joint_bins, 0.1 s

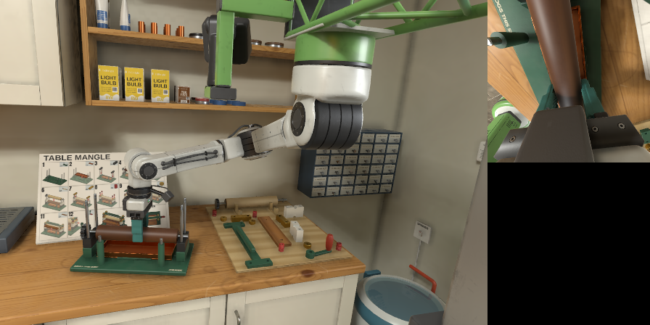R joints 0 74 -103 104 71 -81 30, 684 375 979, 0 1 -100, 98 -21 0, 43. Torso joints 573. Base. Camera -210 300 1423, 94 -25 -23, -24 -97 6

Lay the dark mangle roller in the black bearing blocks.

128 128 128 128 128 128 128 158 128 128 128 128
